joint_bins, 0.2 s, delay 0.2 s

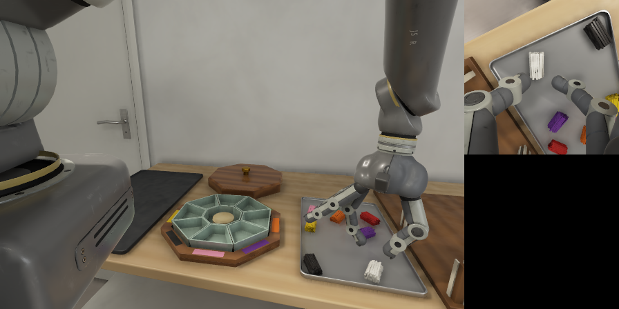R joints 94 54 38 96 -57 62 -102, 273 -503 893, -7 11 -99, 68 74 3, 28, tips 0 -27 176, 30 123 158, 0 24 178, -30 125 157. Torso joints 832. Base. Camera -155 -222 1193, 96 -1 -27, -2 -100 -2

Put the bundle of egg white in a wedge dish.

128 128 128 128 128 128 128 47 128 128 128 128 128 128 128 128 128 128 128 128 128 128 128 128
